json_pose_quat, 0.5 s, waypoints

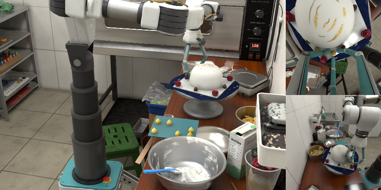R 478 80 948, 0 0 -100, -100 -3 0, 25, tips 0 -18 199, 17 9 200, -16 9 200. Base. Camera 475 -1476 1628, -12 88 -46, 99 13 -1
{"arm": {"position": [0.478, 0.080, 0.948], "rotation": [0.002, 0.718, -0.697, 0.001], "gripper": 0.025, "thumb": [0.000, -0.018, 0.199], "index": [0.017, 0.009, 0.200], "middle": [-0.016, 0.009, 0.200]}, "base": [0.000, 0.000, 0.000]}

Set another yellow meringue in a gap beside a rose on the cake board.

{"arm": {"position": [0.470, 0.073, 1.020], "rotation": [0.002, 0.721, -0.693, 0.000], "thumb": [0.000, -0.019, 0.199], "middle": [-0.017, 0.009, 0.200]}}
